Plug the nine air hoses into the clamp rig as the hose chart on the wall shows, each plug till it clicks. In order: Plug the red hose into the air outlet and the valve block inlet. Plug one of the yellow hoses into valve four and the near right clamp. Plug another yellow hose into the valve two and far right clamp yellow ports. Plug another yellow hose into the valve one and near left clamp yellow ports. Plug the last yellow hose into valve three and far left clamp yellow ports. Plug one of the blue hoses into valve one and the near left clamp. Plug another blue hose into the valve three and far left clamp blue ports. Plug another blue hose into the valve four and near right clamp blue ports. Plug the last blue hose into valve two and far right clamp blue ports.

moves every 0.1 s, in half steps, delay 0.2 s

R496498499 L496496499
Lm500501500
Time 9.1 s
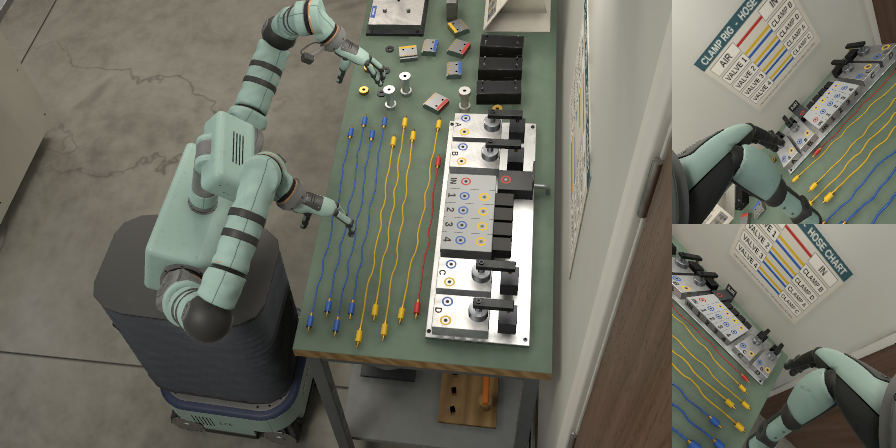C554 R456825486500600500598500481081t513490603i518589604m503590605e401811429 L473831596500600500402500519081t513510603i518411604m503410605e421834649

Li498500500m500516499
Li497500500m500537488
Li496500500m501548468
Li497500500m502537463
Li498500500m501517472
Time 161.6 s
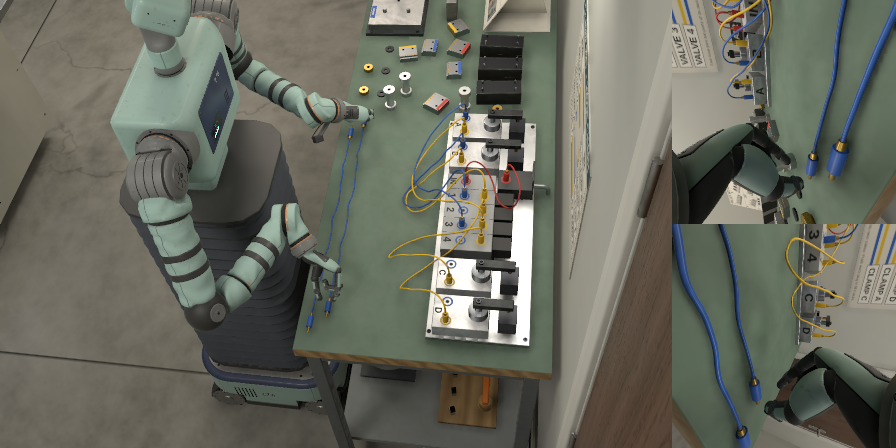C554 R446895487489571430599500484010t513523605i513556605m505536562e387855459 L469895629511571570401500516011t513477605i513444605m506463562e387858652

R500524500 L498524499
R498522499500498500500 L500522500e507496506
R498518499 L501518498e507498506
R500514500t500504500i500498500 L500514500t500496500i500502500
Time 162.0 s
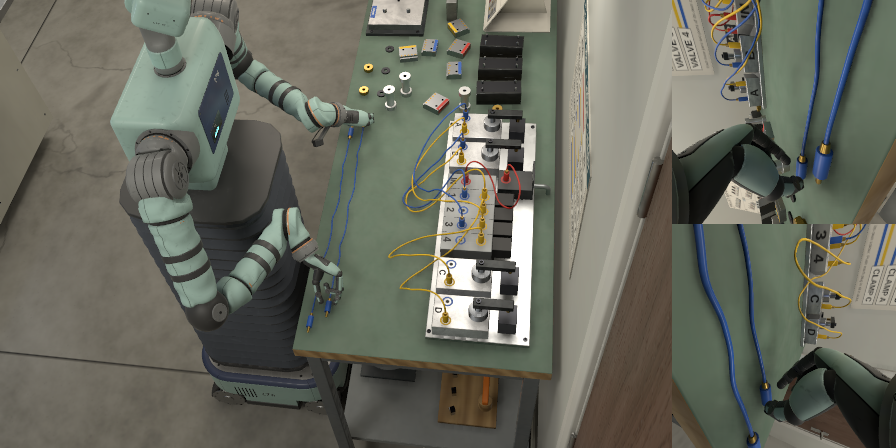C554 R446900487489571430599500485010t513523605i513556605m505536562e388854459 L469900628513570570402500518011t513477605i513444605m506463562e388858653

R499510502t500506500i500496500 L498508499t500494500i501505500
R499504502t500506500i500496500 L498504499
Rt500506500i500495500 Lt500494500i500505500
Rt501506500i501494500 Lt500494500i500506500
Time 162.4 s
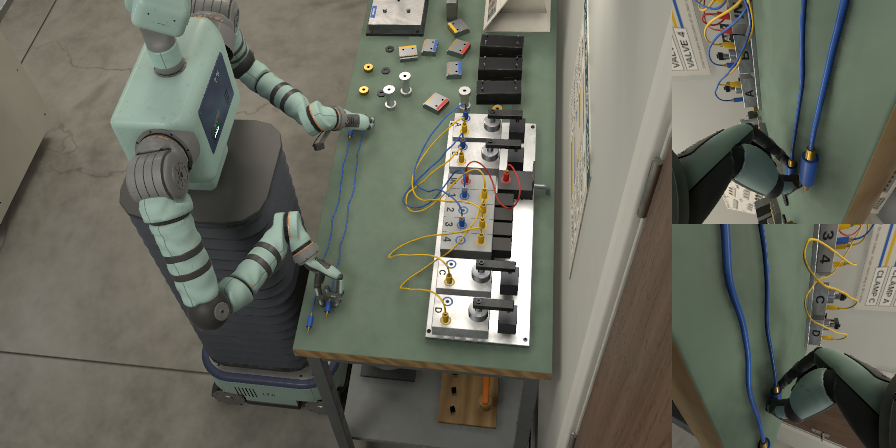C554 R446902487490571430599500485006t512527605i513554606m505536562e389854460 L469902628513570570402500518005t512473605i513447606m506463562e389858653

Rt501506500i501493500 Li501507500
Rt501503499i501495499 Lt501496498i501506498
Rt501507497i501492497m500500499 L499502502500500500500t502492496i502509496m500500498
R499500498t502511496i502488496m500500497 L500500500t502488495i502512495m500500497
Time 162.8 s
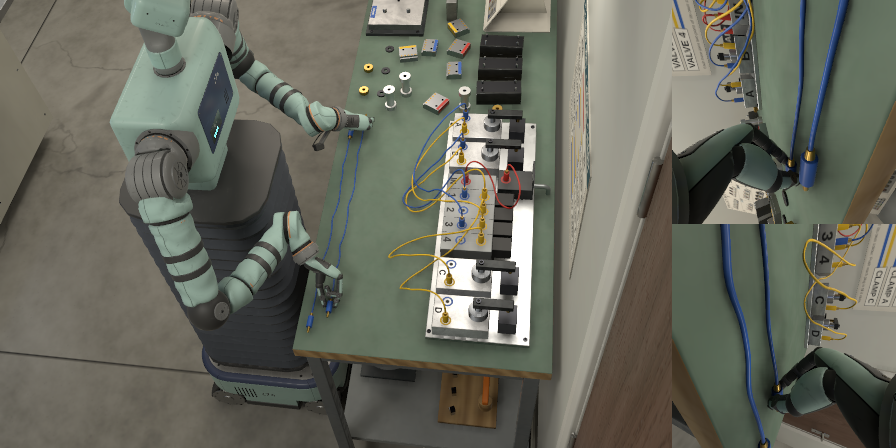C554 R446902487490571430599499485002t512530606i512553607m505536562e389854460 L469902628513570570402500518003t512471605i513448607m506463562e389858653

R498492499t502512496i503486495 L498492499
R499482502m500500497 L499482498m500500497
R498468506t501510497i502488496m500500497 L498468493t500493498i501508498
R498462508t500507498i500492498e497502503 L498460491t500496499i501506499m500500497
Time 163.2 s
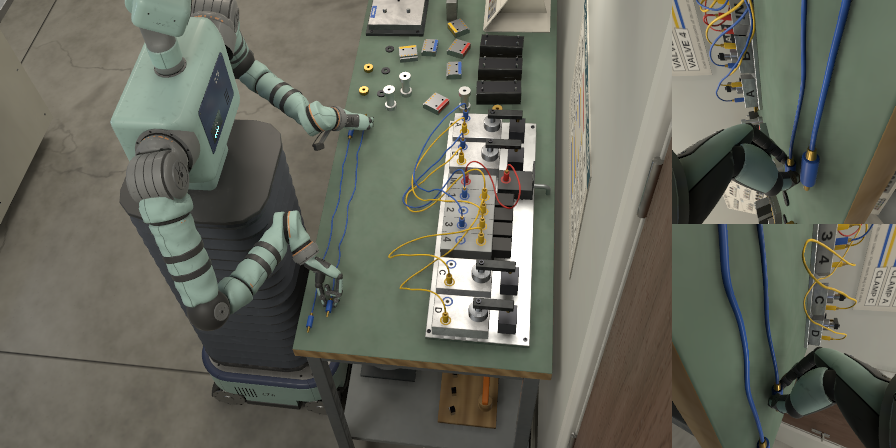C554 R446901487490571430599500485001t512531605i514552606m505537559e388855460 L469901628513570570402500518002t513470604i513448605m506463559e388858653

R500460506t501506498i500493498m500500497e499502504 L498460493
R502464507i500494498e498504508 L498464493i501506498
R501478504t501507498i501493498 L499478496
Rt501507498
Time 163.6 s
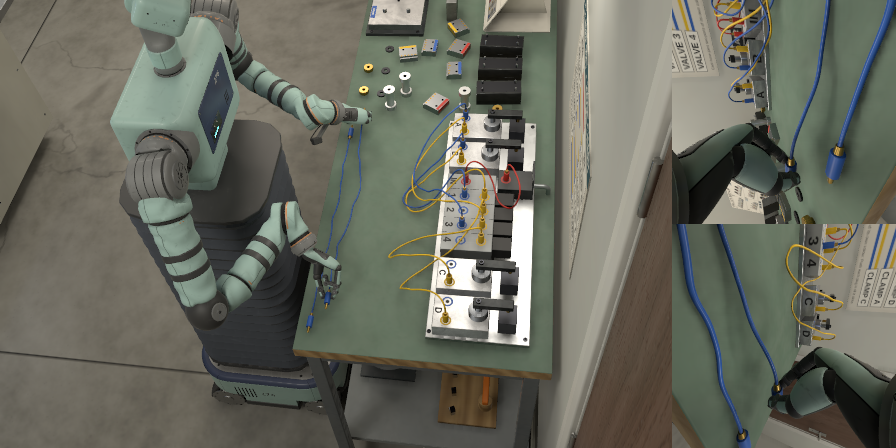C554 R446893489489571430599500485002t512530605i513552606m505537556e387855460 L469893626513570570402500518002t512471605i513449606m506463556e387859651

hold
hold
R508484502506500500500 L508484486494500500500
R520468503516498500500 L516468469485502502500
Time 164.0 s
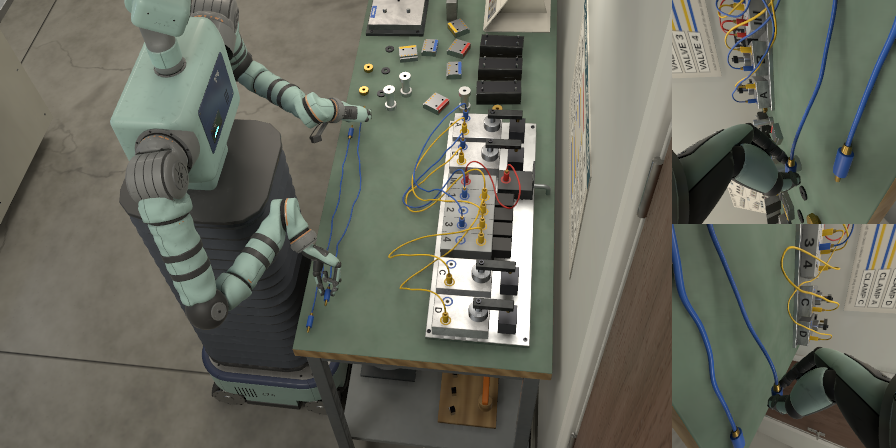C554 R446892489489571430599500485002t512530605i513552606m505537556e387855461 L469892626513570570402500518003t512471605i513449605m506463556e387859651

R532454502525498500500 L527454451476502506500
R543444503532498498500e526482480 L535444439469502506500e541524447
R548438504534496496500e533478478 L539436432465502507500e551524433
R553434503536496497500e532476479 L542432428464502509500e559520418
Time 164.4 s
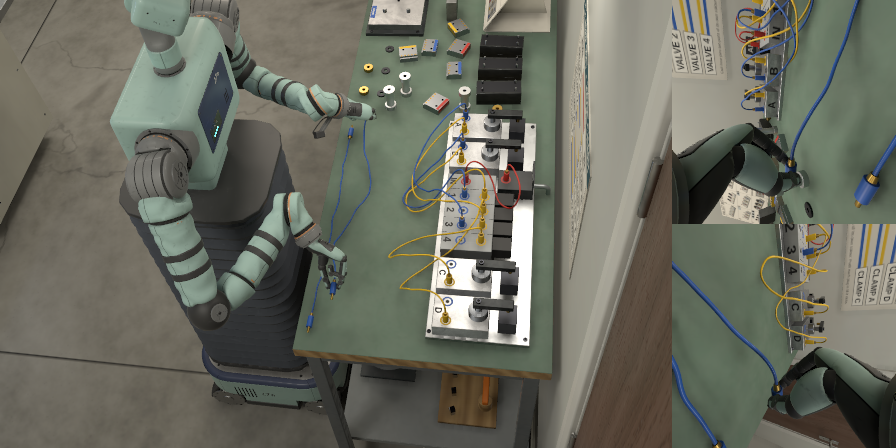C554 R453884490491582444599502486002t512530605i513552606m505537556e391853458 L474884616511582557402499519003t512471605i513449605m506463556e393863643

R553432503537496499500e531476483 L542430426464502509500e573510428
R550432505537496499500e533476484 L542432426463502507500e586498448
R550436507536496497500e533476484 L542438426463500507500e589488459
R554442508536498497500e533474486 L543442424465500507500e590480466
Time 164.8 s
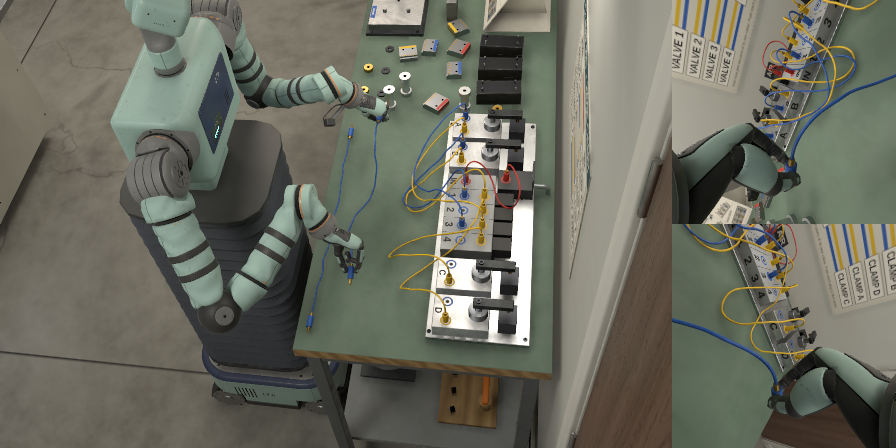C554 R465870492493595468599504490002t512530605i513552606m505537556e398848454 L484870599505595532402498521003t512471605i513449605m506463556e408865628

R556446508536498497500m500500501e532476490 L544448418465502507500t501494499e589472476
R556452508536496497500t501508498i501492498e528482495 L545454417465502507500t502493498e587466490
R556460508534496496500t501509497m500500499 L545460417465502507500t502491497i501507498m500500499e583462499
R556466508532496496500t501510497i501490497m500501498 L545466415466502505500t501490497i501508498m500499498e575458499
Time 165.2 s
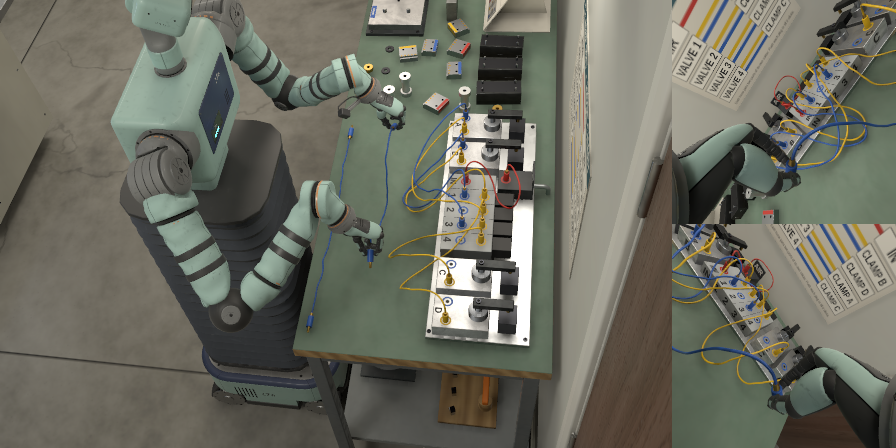C554 R478859494495600495600505494002t512530605i513552606m505537556e405843452 L493859580499600507403497522003t512471605i513449605m506463556e428859622

R558474509532498498500t502511496i502489496 L546474413467502506500t501490497i501509497e565460490
R557480511532498498500t501512496i502488496m500501498 L546480411467502506500t501489497i502511497m500499498e553464479
R557488511530498497500i502488496 L545486408470500505500i502512496e549464480
R559492511528498497500 L545492406470500505500t501489496e545462477
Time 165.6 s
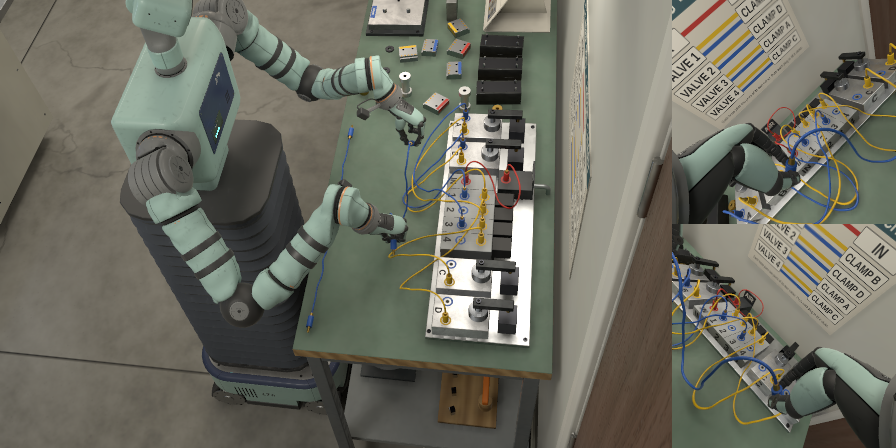C554 R491853497496598519600505497002t512530605i513552606m505538554e412841454 L504853559493598483403497525002t513470604i513449605m506462554e443851619

R559498513526498496500t502512496m500500499 L547498409470502505500m500500499e543460478
R559502513526498496500 L547500409472502503500e543456478
R559504513526498496500 L545504408472500503500e545448477
R557508513526498496500 L544508410472500503500e544444474
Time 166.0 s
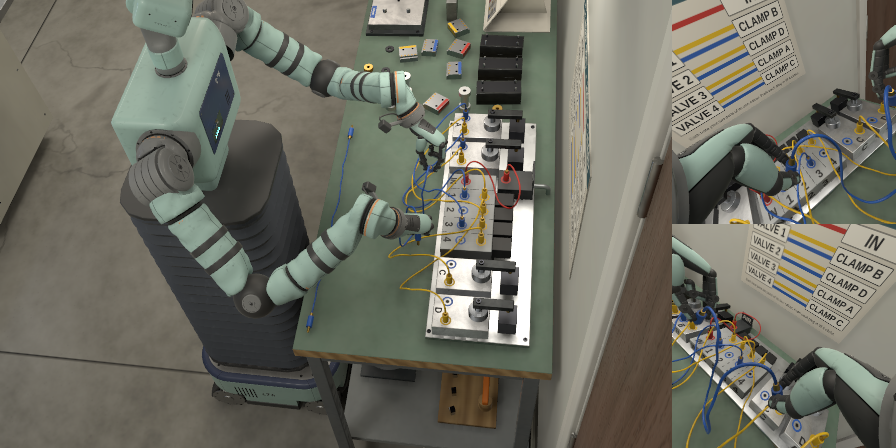C554 R504852499497592539600504500002t512530605i513552606m505538553e418840459 L514852537487592464404497526002t513470604i513449605m506462553e453841613

R555516512526498496500 L546516413470500503500e538444466
R551532511527498499500 L542530420470500505500e522458454
R535558509523498498500 L530556448472500503500e501488457
R517582506519500497500 L517580475477500502500
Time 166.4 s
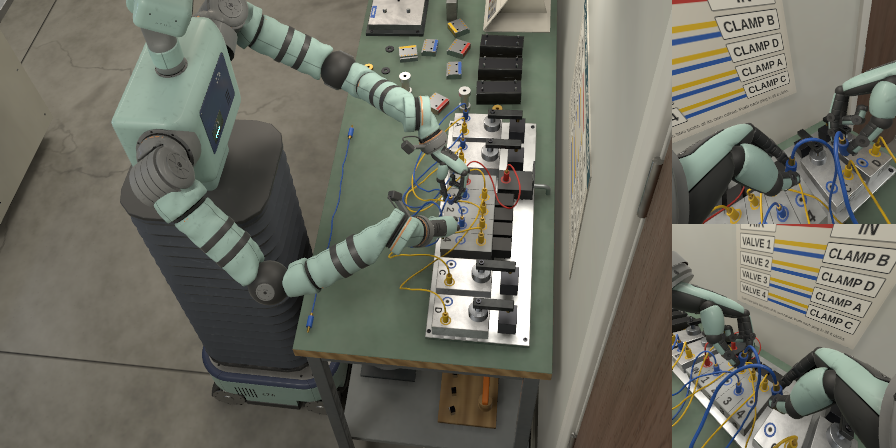C554 R517856502496582558600502503002t512530605i513552606m505538553e425840467 L523856517482582446404497527002t513470604i513449605m506462553e461829604

R503590503517500498500 L503590495481500501500
R498588501515500500500 L498588506484498500500
R494568500509500498500 L498568514488498499500
R494544498504500499500 L499546520494498500500
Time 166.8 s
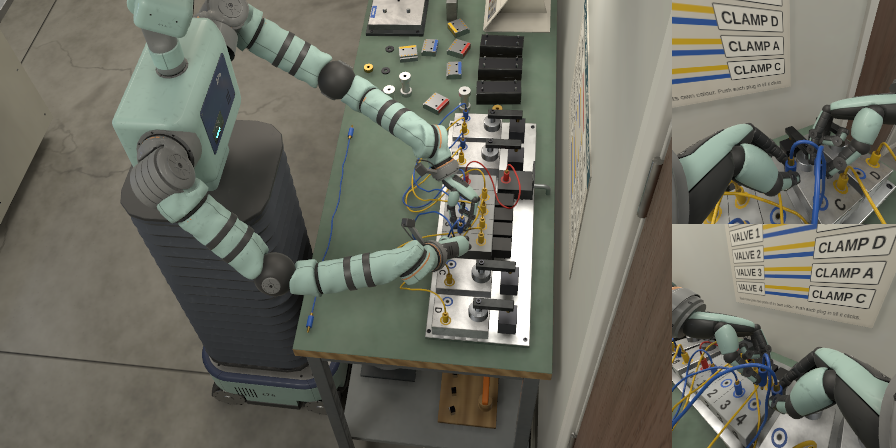C554 R520874503497572569600500504002t512530605i513552606m505538553e425843473 L525874513480573435404499528002t513470604i513449605m506462553e457832598

R496526493 L501528527
R496512491500500500500 L502512532t501490497i502509497
Rt501511497i501489497 L500504523t501492497i501508497
Rt501507498i501492498 Lt501495499i501505499m500500501
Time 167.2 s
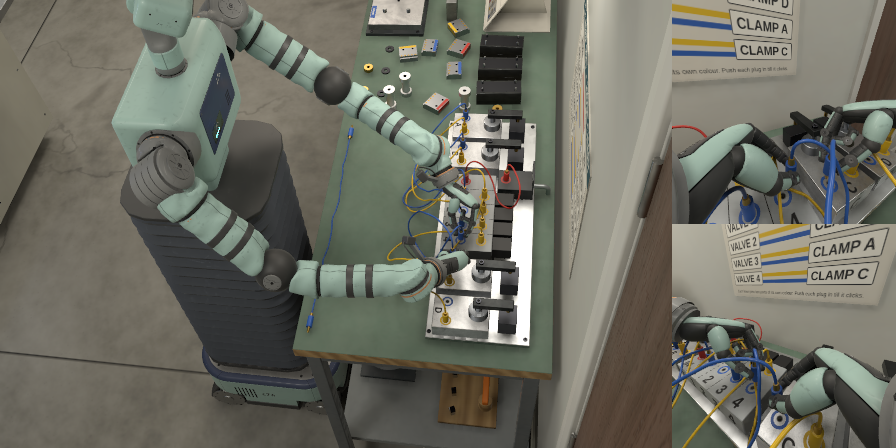C554 R520881501497570571600500504002t512530605i513552606m505538553e425844475 L526881517480571432404500527002t513470604i513449605m506462553e456835598

R498498501t501506498i501493498m500500502 Lm500501502
Rm500499502
Rm500499503 Lm500501502
L497496503
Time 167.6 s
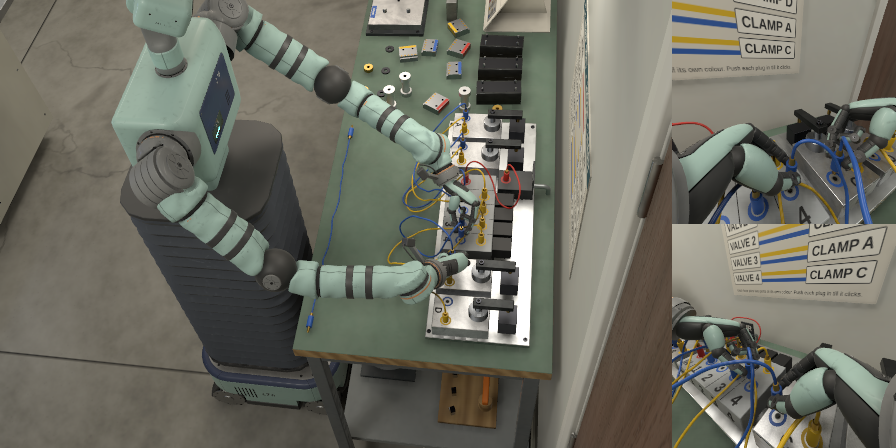C554 R520882501497571571600500504002t512530605i513552606m506538554e425844475 L526882518480571432404499527003t513471605i514448606m506463554e456835599

L497496503498500499500
R495494503
hold
R498496501
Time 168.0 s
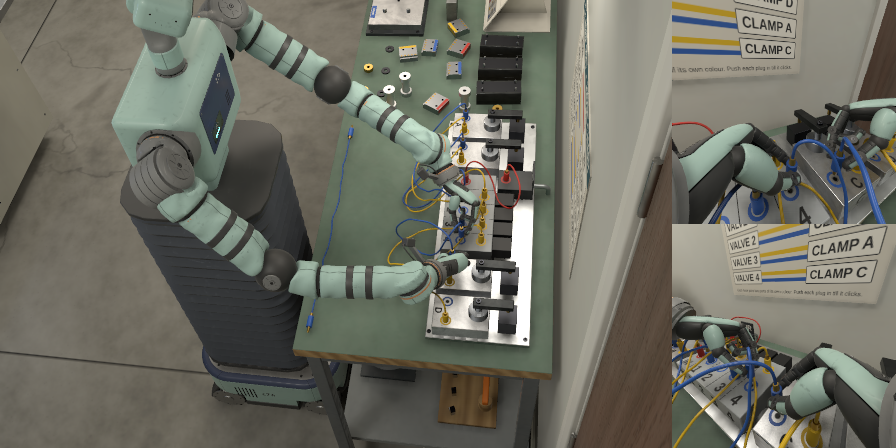C554 R519882501497571571600500504002t512529605i513551606m506537556e425844475 L527882518481571432404500527002t513471605i514448606m506463555e456835599

hold
hold
hold
L487496511
L477496517
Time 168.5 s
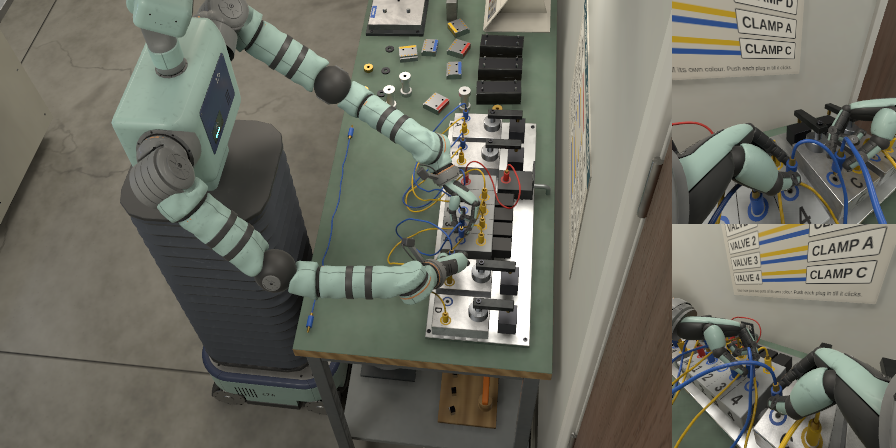C554 R519882501497571571600500504002t512529605i513551606m506537556e425844475 L527882518480571432404500527002t513471605i514448606m506463555e456835599

L490500508t500493498i500507498m500500501
L506502493i500506498
L517500484i500507498
L517496482t501492498i501508498
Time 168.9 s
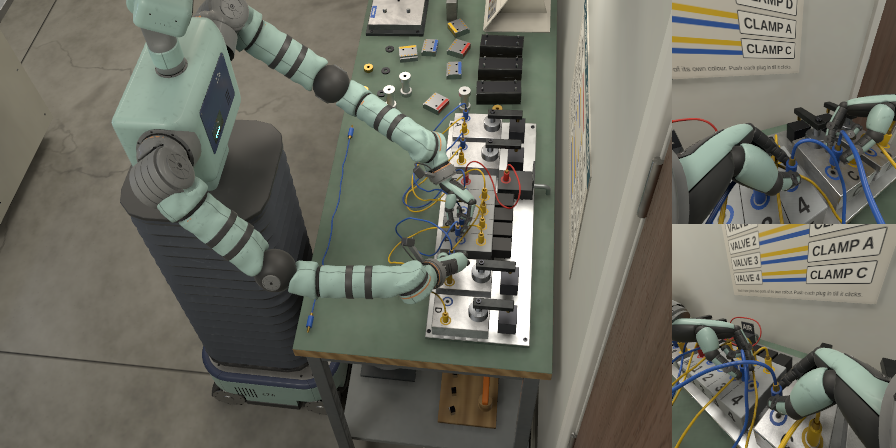C554 R519881501497571571600500504002t512529605i513551606m506537556e425844475 L525882519480570432404500527002t512471605i513448606m506463556e455836601

L501492496t501491497i501509497m500499499
L486488513t501490497i501510497m500500498
L484490514i501509497
Lt501489497m500500498
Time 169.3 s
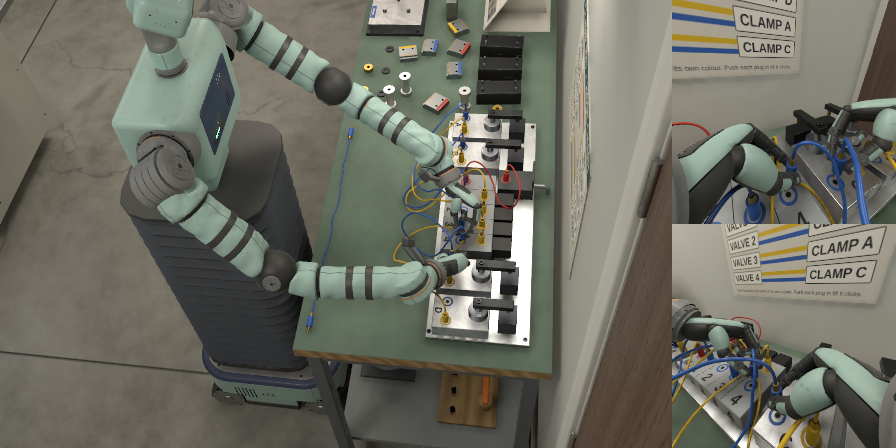C554 R519882501497571571600500504002t512529605i513551606m506537556e425844475 L527882518481571432404500527002t512471605i513449606m506463555e456835599

Lt501490497
Lt501493498i501506498
Lm500500501
Lm500500502
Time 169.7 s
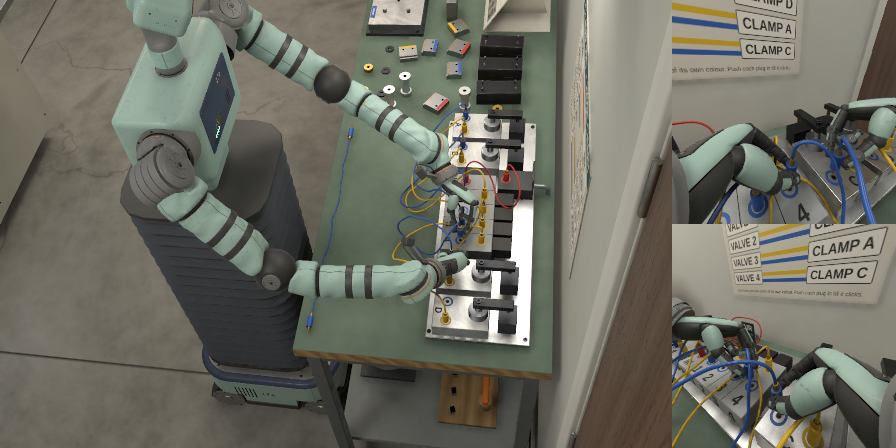C554 R519881501497571571600500504002t512529605i513551606m506537556e425844475 L526882519481571432404500527002t512470605i513449606m506463553e455836600

L495496505
hold
hold
hold
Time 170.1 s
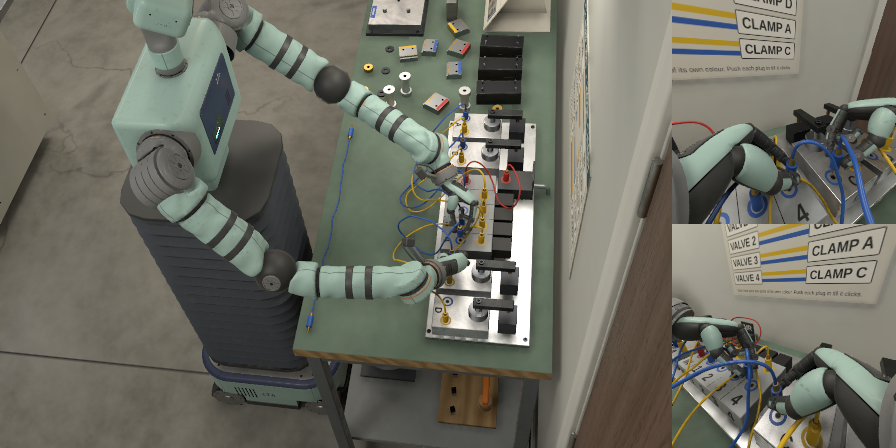C554 R519882501497571571600500504002t512529605i513551606m506537556e425844475 L526882519481571432404500527002t512470605i513448606m506463555e455836601

L496494501
hold
L498498501
R495500503 L498500499
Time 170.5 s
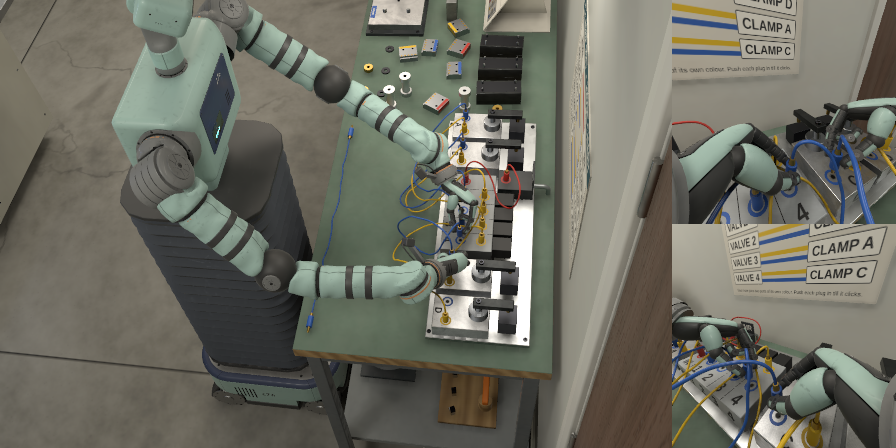C554 R519882501497571571600500504002t512529605i513551606m506537556e425844475 L525881519480571432404500527002t512470605i513448606m506463555e455836601

R493502502 L499502498
R495502503 L498502499
R498502501 L498502501
R498502501 L497502503
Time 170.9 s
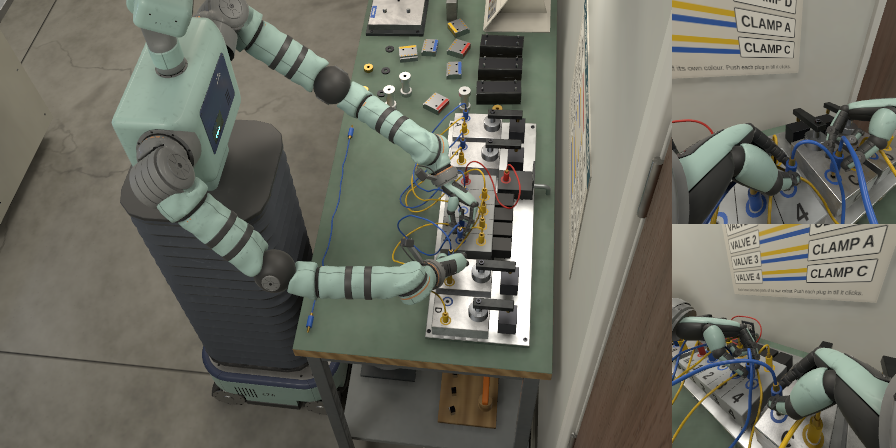C554 R519883501497571571600500504002t512529605i513551606m506537556e424845475 L526883518480570432404500527002t512470605i513448606m506463555e455836599

R498502501 L497502503
R498504499 L497502503
L497502503
hold
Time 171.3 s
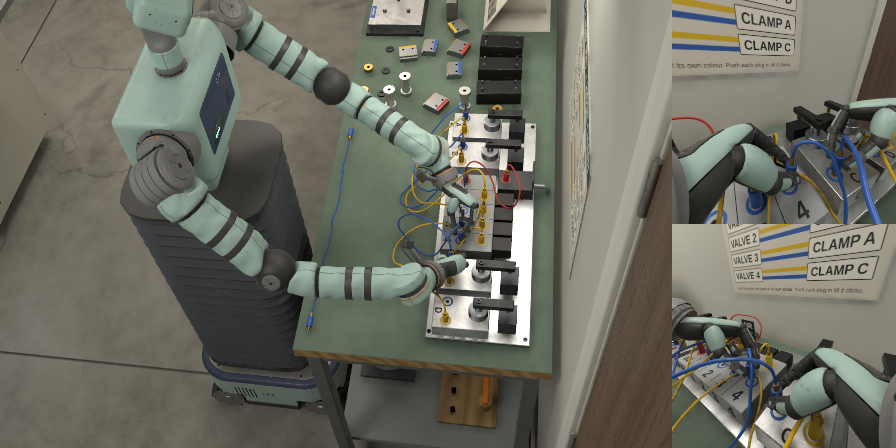C554 R519884501497571571600500504002t512529605i513551606m506537556e425845475 L526884518481571432404500527002t512470605i513448606m506463555e455835598

R498498501
hold
hold
R498498499t501511497i502490497 L497496503t501490497i502510497
Rt501513496i502488496m500501499 Lt501485495i502515495
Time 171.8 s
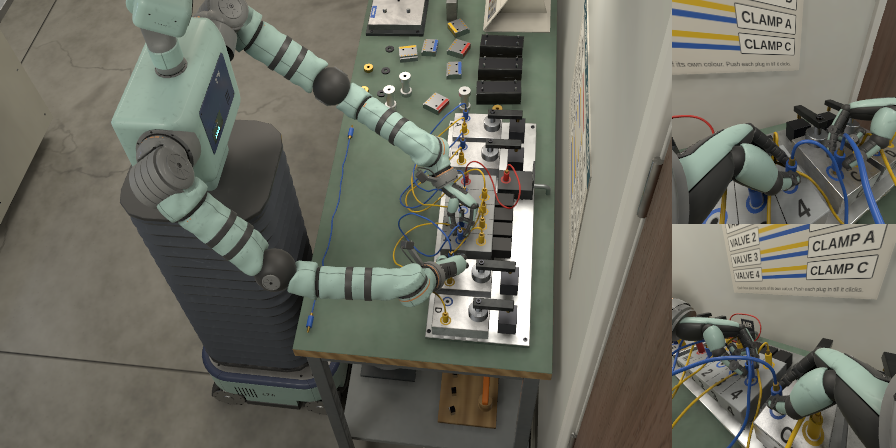C554 R519884501497571571600500504002t513529605i513551606m506537556e425844475 L526884518481571432404500527002t513470605i513448606m506463555e455835598

R498502499t501515495i502486495m500501498 L498502501t501487496i502513496m500500498
R498508499t501513496i502487496 L498508501
R498510501t501515495i502485495m500500498 L497510503t502485495i503515495
R499510502t501518494i503483494 L497510503t501483494i502517494
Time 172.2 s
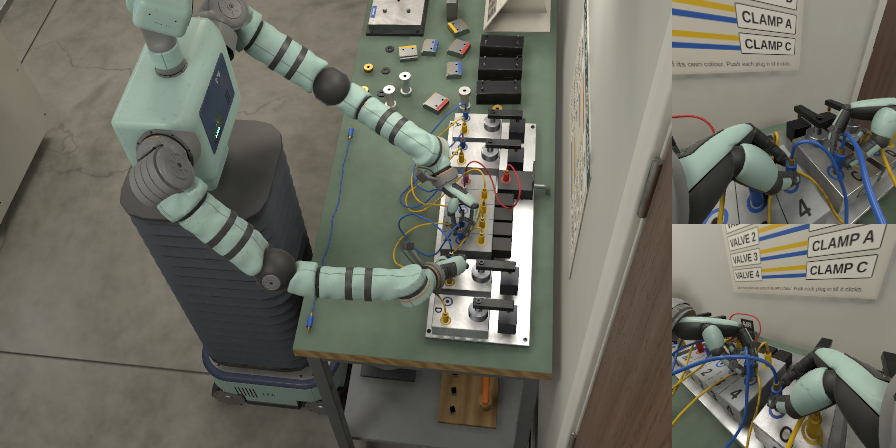C554 R519884501497571571600500504002t513530605i513551605m506538554e425844475 L526885519481570432404500527002t513470605i513449606m506463554e455835597

Rt501520492i503480492 Lt501481492i502519492
Rt502522491i504478491 L499506502t501478491i503521491
R498500501t502524489i504476489 L499500502t503476489i505524489
R498498501t502525488i505475488 L498498501i505525489m499499499
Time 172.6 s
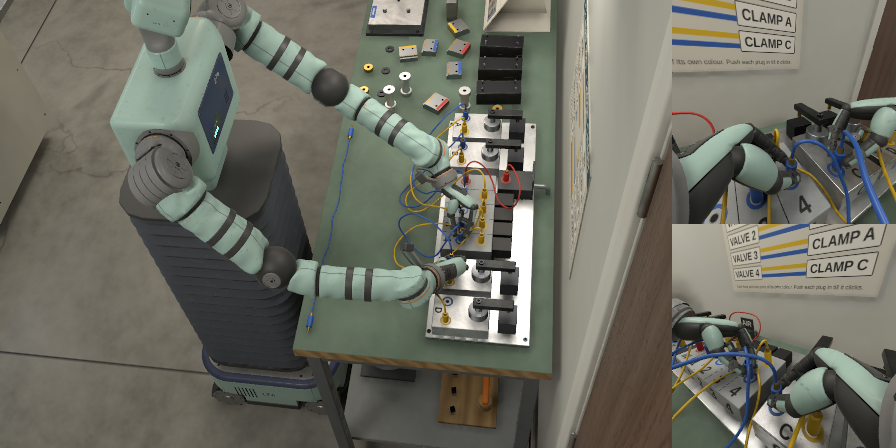C554 R519886501497571571600500504001t514531605i513551606m506538553e426844476 L526886519481571432404500527001t513469605i513449606m506463553e455835596

R498498501
hold
hold
R498498501496500499500t502524489i505476489 L495496503504500499500t502476489
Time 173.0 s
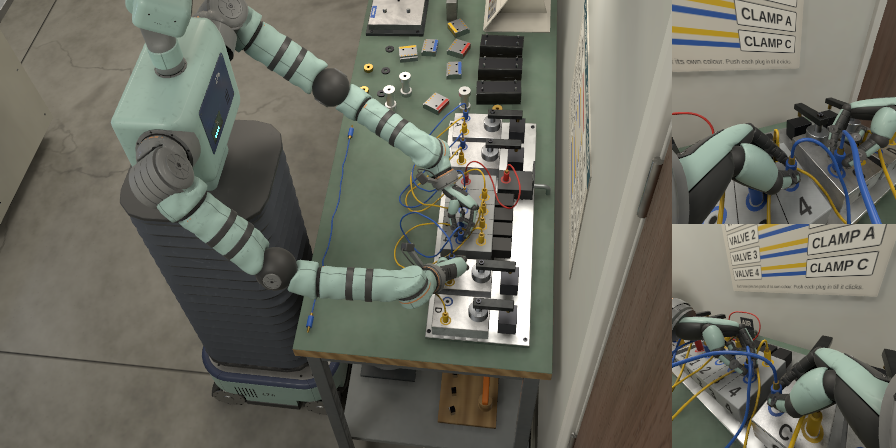C554 R519885501497571571600500504000t514531605i513551606m506538553e425844476 L526886519481571432404500527001t513469605i513449606m505462552e455835597

R498496501490500499500t501517493i503482493m500500502 L496496501509500498500t501483493i503518493m500500502
R499496504484500500500t500503498i501494498m500500504 L498496501516500496500t500497498i501505498m500501505
R499494504478500498500t499493500i500503500m500499508 L496494501522502495500t500507500i500496500m500503507
R498490506473500499500t499492500i500505500 L496490499527502493500t500508500i500495500m500501507
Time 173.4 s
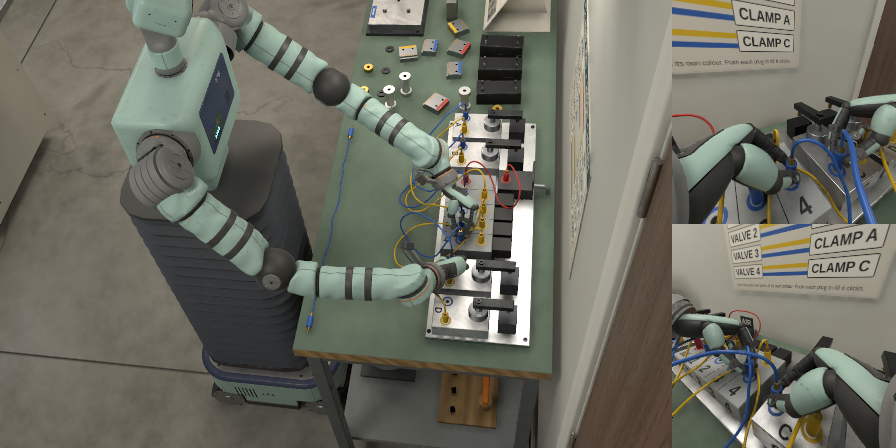C554 R519885501497574567600500504001t513531605i513551606m506537554e425845475 L526886518482574435404500527002t513470605i513449606m505462553e456834597

R498488508469500498500t499492500i500505500 L497486497529500491500t500507500i500495500
R498480506468500498500t500496500 L497478497531500492500t500504500i500496500m500499503
R498476506469500498500t500499500i500501500m500500502 L497474497531500492500t500501500e514472487
R498476508471500499500 L499472498527500491500i499497500
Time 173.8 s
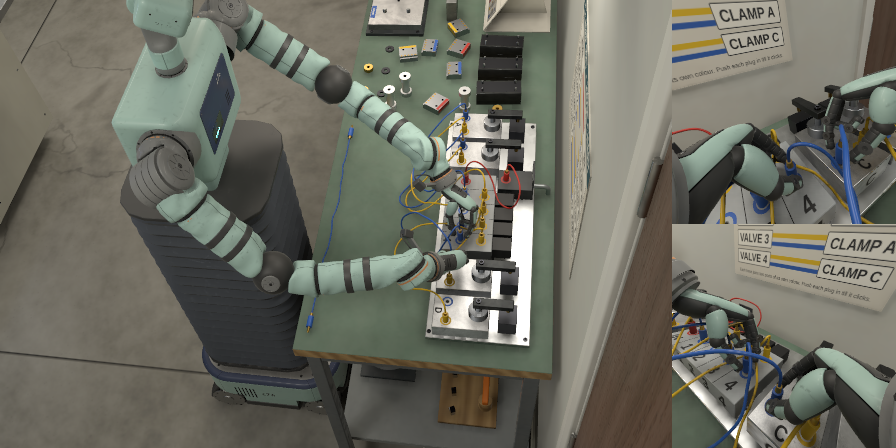C554 R519884501498587550600500504011t512523605i513556605m506536561e423845473 L526885518486587452404500528010t513477604i513445605m505464561e457832596

R498480506475500500500 L498478499524500494500m500500501
R499488504486500498500 L498486501515500498500
hold
hold
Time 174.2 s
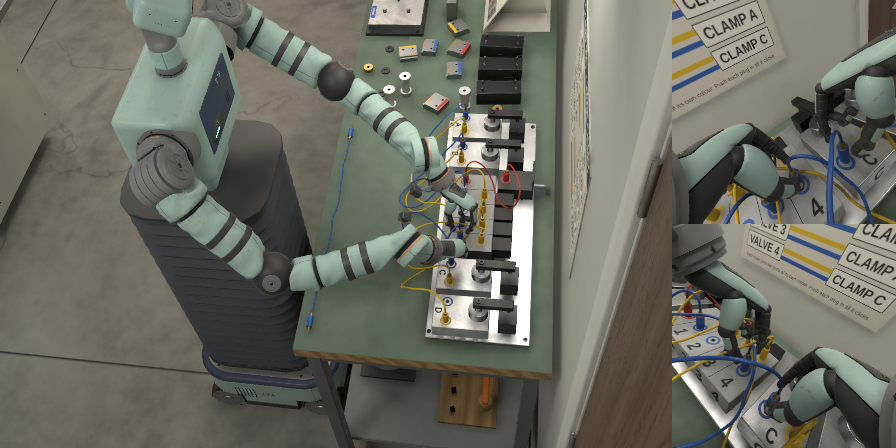C554 R519881501499595532600500504011t513522605i513556606m506536562e424844473 L526880518491595470404500528012t513478604i513443605m505463562e459828594

Li500500499
Li500501500
Li500501500
R499496502t500506500i500494500 Lt500495500i500503500
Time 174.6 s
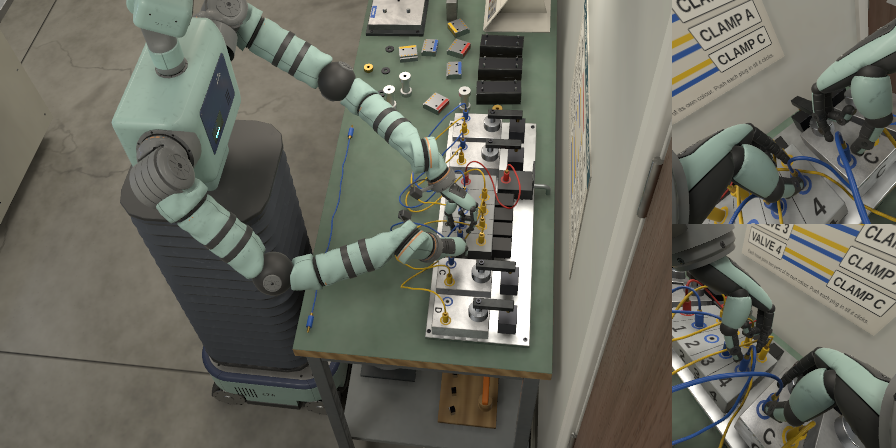C554 R519881501499595531600499504011t513522605i513556606m506536562e424844473 L526880518491595471404499528012t513478604i513443605m505463563e459827594

L495500503i500504500
Ri500494500 Li500504500
R498498501t500505500i500495500 Lt499496500i500504500
Rt500502499i500497499 L497498503t500496500i501504500
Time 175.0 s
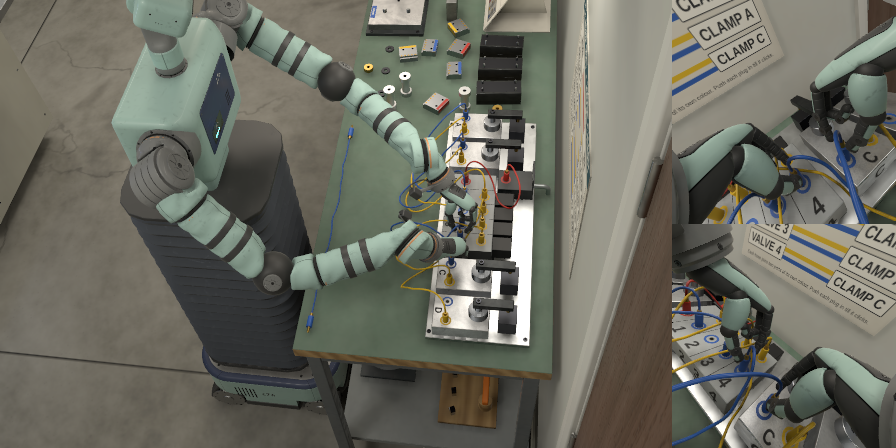C554 R520881501499595531600499504004t513527605i513551606m506536563e424844473 L526881518491595471404499528006t513473604i513446605m505463563e459828594

R498500501t500506498i501493498m500500499 Lt500496500i501504500
R499502502t501510497i502489496m500500497 L498502501t500497500i500504500
R499504502t501511497i502489496 L498506501t500496499i500503499m500500499
R498510501m500500497 L499510502t501493498i501506498m500500498
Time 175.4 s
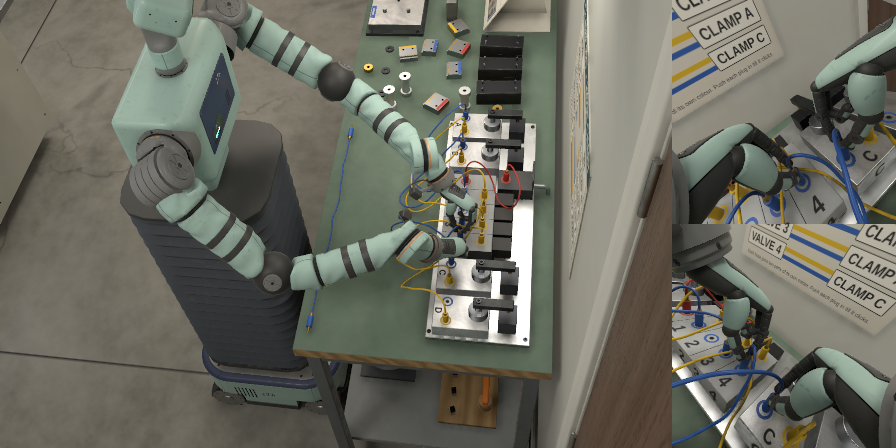C554 R520881501499595531600499504000t513531604i514546605m506536562e424844473 L526881518491595470404499528000t513470605i514451605m505463563e459828594

R498518499m500500497 L499514502m500500497
R498522499 L501520504t500494498
R500524500m500500497 L503524505m500500497
R501526498 L503526503
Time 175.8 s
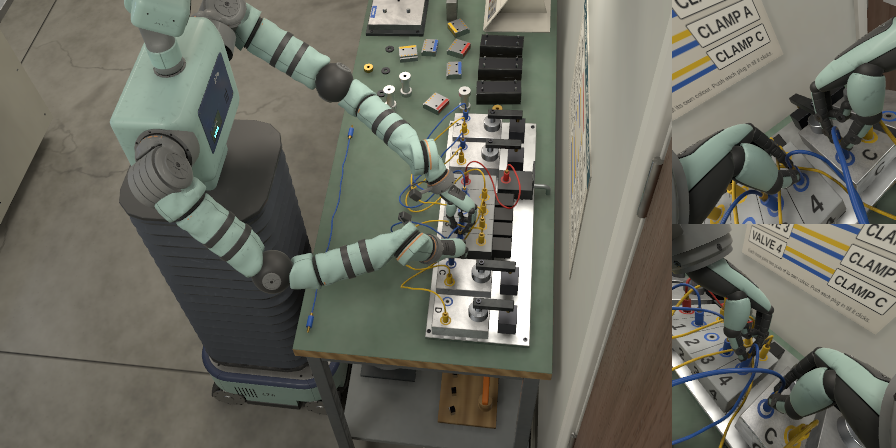C554 R519882501500595532600499504000t514531604i514546605m506537558e424844474 L526882518491595470404500528000t514469604i514452605m505463560e459827592

R501528496 L504526501
R501522496m500500498 L501522502
R501522498 L500522500m500500498
R501518498499500504500 L500518500
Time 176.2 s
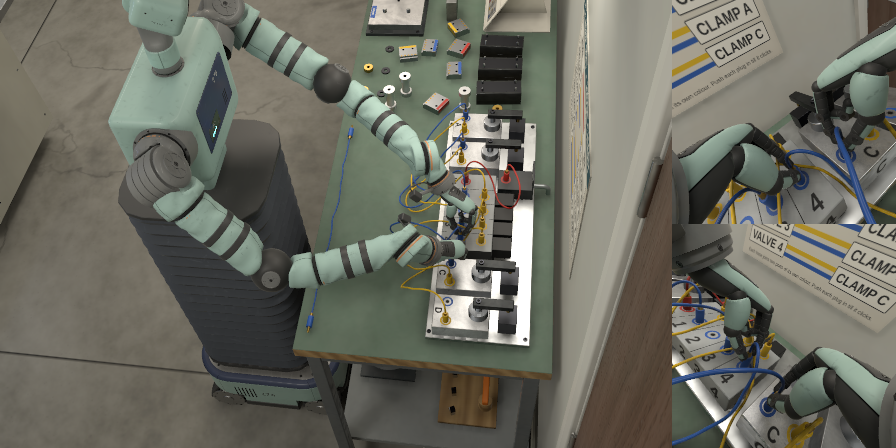C554 R519884501500595532600498504000t514531604i514545604m506537556e425844474 L526884519492595470404501528000t514469604i514452605m505463558e458827591

R501510498m500501498 L500510500
R501506498 L499506502
L499506502
R498506499
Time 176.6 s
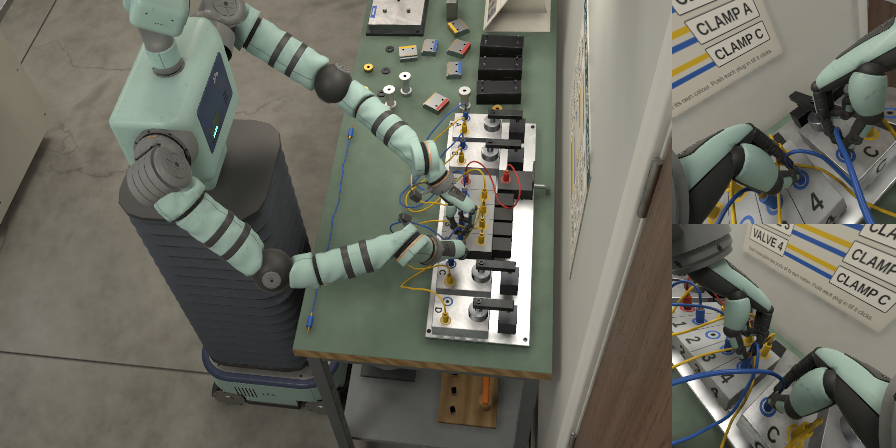C554 R519884501499595531600499504000t514530604i514545604m506537553e425844474 L526884519491595470404500528000t514469604i514452605m505463556e458828592

hold
hold
R498498499 L498498501
R498490499i501492497 L498492501
R499490498t499506498i500496499m500500502 L500490500t499498499i500502499m500500502
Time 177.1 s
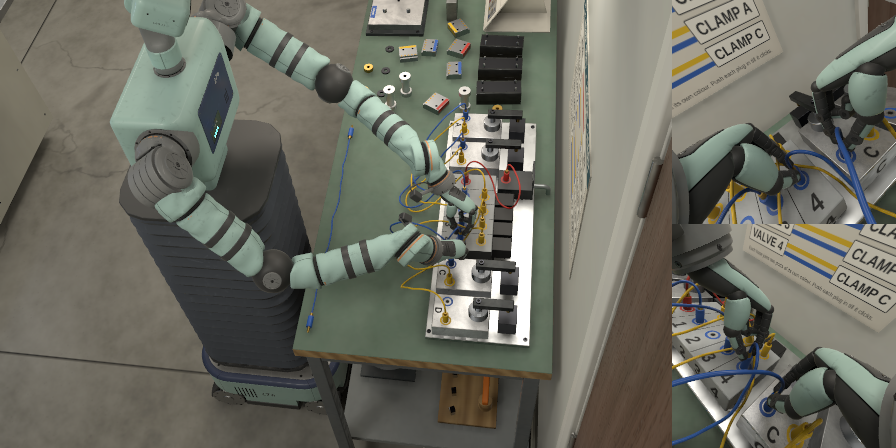C554 R519883501499595531600500504000t514531604i514545604m506538553e424844474 L526883519491595470404500528000t514469604i514452605m505463556e459828592

R499484498498500499500t499499499i499504500m500499506 L499484502t499503500i499496500
R497462495496500499500t499493500i499509501m500499505 L498462508503500497500t500507500i499492501m500502504
R494438490492502500500t499493500i499510500m499499507 L496440515509500496500t500507500i499492501m500501504
R481428487483502502500 L485430533518498496500
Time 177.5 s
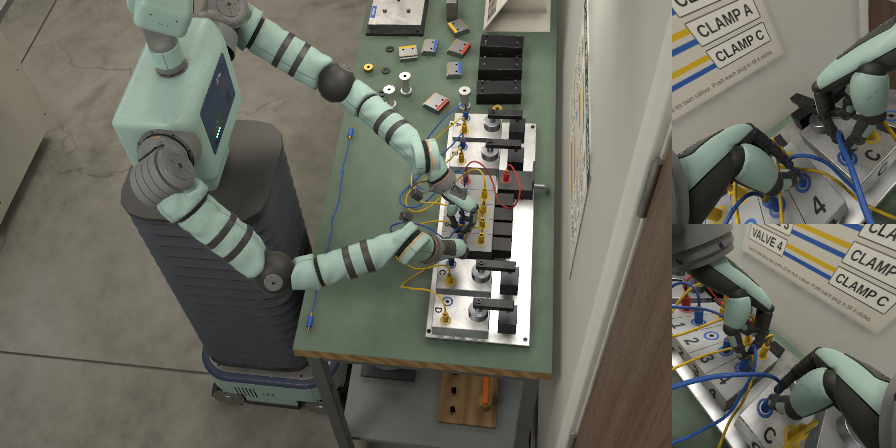C554 R520880500499595530600500504001t513529604i513548605m506537558e424844473 L527880519492595471404500528003t513472604i513449605m505464558e459828594

R463432484475504502500 L472430551524498496500
R446448484470506503500i500501500 L456448567528498495500m500499501e508508558
R431468486467506502500 L442468578533498494500
R424482489466504504500 L437482583533496494500
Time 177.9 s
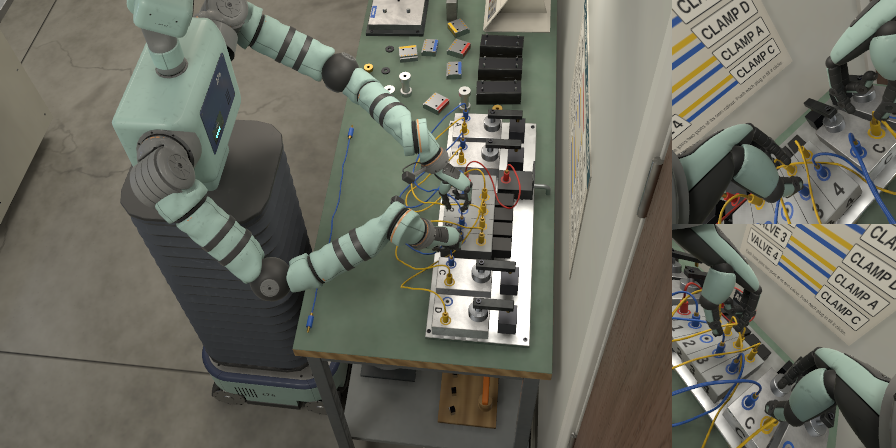C554 R513866496499599514600501501010t512523604i513556605m505536562e422843467 L521867529496599487403500526010t513477604i513444605m505464562e462829605

R424492490466504504500e469520494 L435490582533496494500
R424498490468506504500 L436496580534498495500
R423500488468506504500 L438500581534498496500
R423504488468506504500 L437504583532496496500
